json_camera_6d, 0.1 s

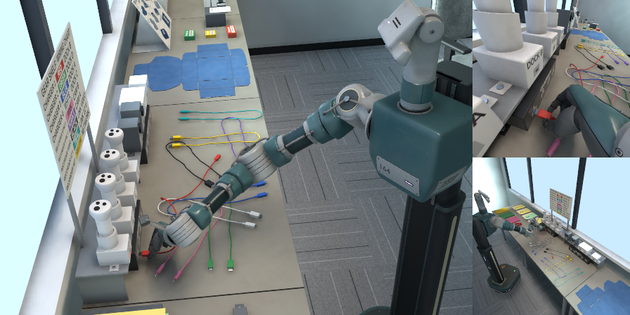R -244 270 1623, -46 75 47, -6 -56 83, 5, tips 16 33 124, 16 61 125, 7 45 63, -10 43 56, -22 42 51. Base. Camera 1168, -5 -82 -57
{"arm": {"position": [-0.244, 0.270, 1.623], "rotation": [-0.885, -0.351, -0.308, -0.065, -0.560, 0.826], "gripper": 0.005, "thumb": [0.016, 0.033, 0.124], "index": [0.016, 0.061, 0.125], "middle": [0.007, 0.045, 0.063], "ring": [-0.010, 0.043, 0.056], "little": [-0.022, 0.042, 0.051]}, "base": [0.000, 0.000, 0.000]}

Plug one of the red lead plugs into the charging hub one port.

{"arm": {"position": [-0.248, 0.270, 1.623], "rotation": [-0.881, -0.348, -0.321, -0.077, -0.564, 0.822], "gripper": 0.000, "thumb": [0.017, 0.040, 0.122], "index": [0.017, 0.053, 0.123], "middle": [0.007, 0.045, 0.063], "ring": [-0.010, 0.043, 0.056], "little": [-0.021, 0.041, 0.051]}, "base": [0.000, 0.000, 0.000]}
